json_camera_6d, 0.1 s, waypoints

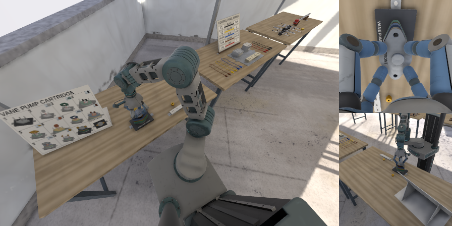R -204 -9 728, -1 56 83, 11 -82 56, 47, tips 0 -32 155, 32 0 155, 0 33 155, -34 0 155. Base. Camera 717, 0 -56 -83
{"arm": {"position": [-0.204, -0.009, 0.728], "rotation": [-0.994, -0.096, 0.057, 0.112, -0.823, 0.558], "gripper": 0.047, "thumb": [0.000, -0.032, 0.155], "index": [0.032, 0.000, 0.155], "middle": [0.000, 0.033, 0.155], "ring": [-0.034, 0.000, 0.155]}, "base": [0.000, 0.000, 0.000]}

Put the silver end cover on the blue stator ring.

{"arm": {"position": [-0.205, -0.007, 0.731], "rotation": [-0.993, -0.101, 0.067, 0.121, -0.822, 0.556], "gripper": 0.032, "thumb": [0.000, -0.014, 0.147], "index": [0.000, 0.000, 0.138], "middle": [0.000, 0.001, 0.139], "ring": [-0.003, 0.000, 0.139]}, "base": [0.000, 0.000, 0.001]}
